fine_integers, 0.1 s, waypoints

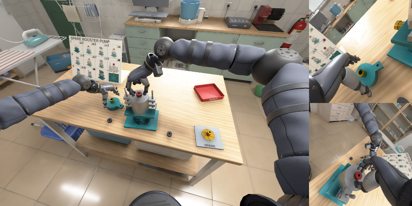R 541 17 210, 0 0 -100, 16 99 0, 34, tips 15 22 124, 24 73 125, 7 71 126, -10 41 61, -22 40 54. L 664 193 58, 0 0 -100, -84 55 0, 96, tips 15 12 123, 21 -105 124, 4 -106 125, -13 -106 122, -27 -101 104. Base. Head -6 48. Camera 129 -9 587, 67 -7 -74, -11 -99 0
54087,1664,21013,-2542,-31303,24,3439,1521,2249,12419,2416,7251,12505,659,7125,12578,-972,4093,6060,-2191,3979,5434,66441,19301,5788,14928,-27578,29,9600,1506,1243,12293,2093,-10524,12438,366,-10609,12527,-1292,-10626,12166,-2744,-10075,10417,0,0,0,-1103,8317

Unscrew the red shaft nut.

54020,1781,20996,-7672,-30450,23,3520,1528,2232,12420,2355,7134,12521,657,7155,12576,-982,4069,6198,-2089,3942,5809,66501,19347,5752,14819,-27638,11,9600,1515,1246,12309,2177,-10549,12442,372,-10629,12524,-1279,-10558,12157,-2813,-10397,10218,10,3,0,-1096,8316
